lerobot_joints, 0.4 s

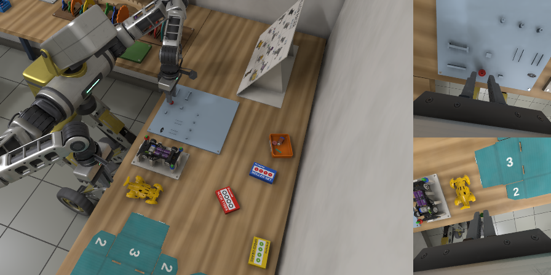R joints 149 66 -118 114 -67 97 -139, 372 -298 146, 20 1 -98, 7 -100 0, 8. L joints 129 45 -111 121 118 -83 74, 342 154 52, -1 0 -100, 7 -100 0, 26. Torso joints 175. Base. Camera 784 -617 1034, -20 54 -82, 91 41 5
{"right_j1.pos": 148.8, "right_j2.pos": 66.1, "right_j3.pos": -117.7, "right_j4.pos": 113.6, "right_j5.pos": -66.6, "right_j6.pos": 97.3, "right_j7.pos": -139.3, "right_grip.pos": 7, "left_j1.pos": 129.3, "left_j2.pos": 44.6, "left_j3.pos": -111.0, "left_j4.pos": 121.5, "left_j5.pos": 117.7, "left_j6.pos": -83.3, "left_j7.pos": 74.1, "left_grip.pos": 24, "t1.pos": 174.9, "forward.pos": 0.0, "left.pos": 0.0, "turn_left.pos": 0.0}

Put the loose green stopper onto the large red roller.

{"right_j1.pos": 148.8, "right_j2.pos": 66.1, "right_j3.pos": -117.7, "right_j4.pos": 113.6, "right_j5.pos": -66.6, "right_j6.pos": 97.3, "right_j7.pos": -139.3, "right_grip.pos": 0, "left_j1.pos": 127.8, "left_j2.pos": 44.7, "left_j3.pos": -111.8, "left_j4.pos": 122.6, "left_j5.pos": 115.7, "left_j6.pos": -81.6, "left_j7.pos": 75.1, "left_grip.pos": 24, "t1.pos": 174.9, "forward.pos": -0.1, "left.pos": 0.0, "turn_left.pos": 0.0}
